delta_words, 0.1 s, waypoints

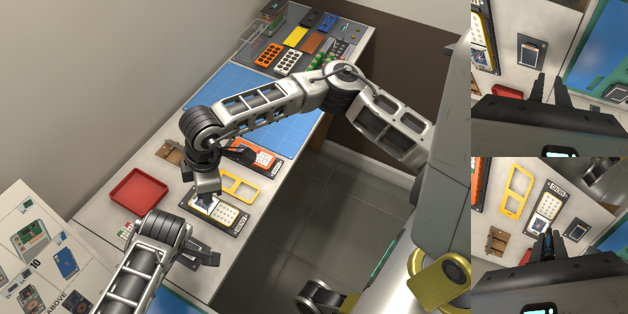R -44 650 401, 0 100 0, 23 0 -97, 16. L -117 698 272, -11 98 18, -47 11 -88, 20. Base. Camera 759, 2 79 61, 100 -3 0

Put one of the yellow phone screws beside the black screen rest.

R right 4 up 41 away 7 cw 30 close 16 L right 0 tipaway 0 B500500500
